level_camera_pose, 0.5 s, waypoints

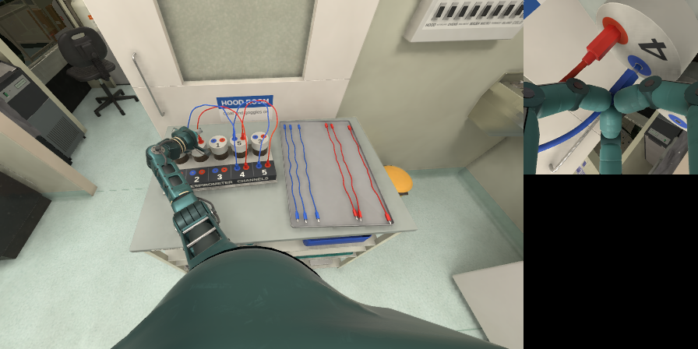R -306 576 614, -18 57 80, -87 30 -40, 4, tips 0 -9 138, 11 6 134, -9 5 138. Base. Head -8 54. Camera 1571, 0 81 58, 100 0 0
R424644403482557580413530460004t500500500i500500500m500500500 B500500500 E500500

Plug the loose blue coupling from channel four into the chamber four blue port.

R424648403484568572414527456000t500511493i495497497m512493490
